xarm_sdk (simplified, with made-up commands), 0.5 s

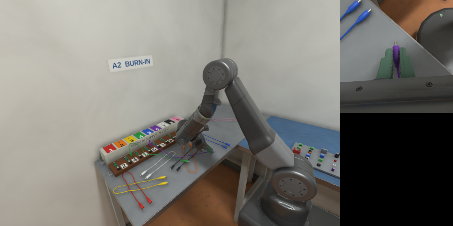R 439 -62 842, -39 -55 -73, -77 63 -7, 10. Base. Camera 4 563 1406, 72 -57 -39, -64 -76 -7
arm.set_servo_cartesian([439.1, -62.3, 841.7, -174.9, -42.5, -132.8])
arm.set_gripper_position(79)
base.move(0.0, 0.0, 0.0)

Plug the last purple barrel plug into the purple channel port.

arm.set_servo_cartesian([572.4, -29.5, 881.5, -153.0, -16.6, -159.7])
arm.set_gripper_position(0)
